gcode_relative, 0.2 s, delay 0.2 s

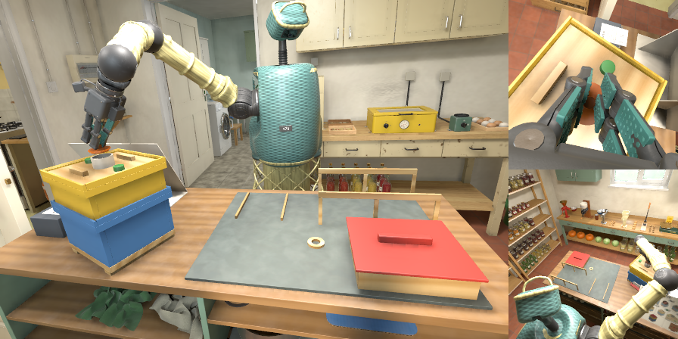R 795 -540 346, -12 -57 -81, -98 21 0, 15. Base. Camera 1518 -20 497, -94 -10 -34, -8 99 -7

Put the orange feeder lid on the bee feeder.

G91 G1 X0.6 Y0.7 Z-4.5 A0.0 B0.0 C0.0 S7.6
